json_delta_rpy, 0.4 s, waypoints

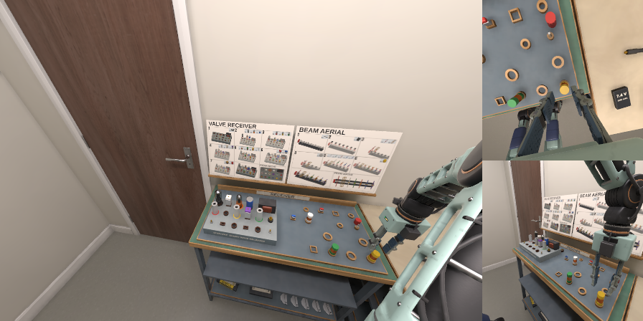R 428 -304 108, 0 1 -100, 0 -100 -1, 41. Base. Camera 8 151 714, 82 15 -55, 18 -98 0

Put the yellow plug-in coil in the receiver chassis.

{"arm": {"position": {"x": 0.0, "y": -4.1, "z": -13.6}, "rotation": {"roll": -0.4, "pitch": -0.2, "yaw": 0.0}}, "base": {"forward": -0.1, "left": -0.1, "turn_left": 0.0}}
